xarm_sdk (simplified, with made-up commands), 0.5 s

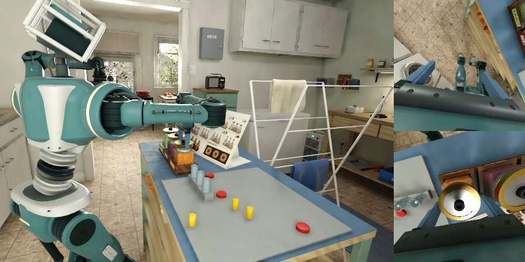R 437 -237 139, 0 1 -100, 64 77 1, 88. L 352 222 288, 0 0 -100, 0 -100 0, 110. Base. Camera -436 -784 469, 85 46 -25, 49 -87 3
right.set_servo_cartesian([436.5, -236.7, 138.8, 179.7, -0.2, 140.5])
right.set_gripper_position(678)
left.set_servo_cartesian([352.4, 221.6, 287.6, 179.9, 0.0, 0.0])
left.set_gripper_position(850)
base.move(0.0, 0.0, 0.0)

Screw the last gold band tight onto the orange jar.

right.set_servo_cartesian([435.7, -238.2, 138.7, 180.0, -0.3, 124.5])
right.set_gripper_position(604)
left.set_servo_cartesian([352.2, 221.3, 287.7, 180.0, 0.0, 0.0])
base.move(0.0, -0.1, 0.0)
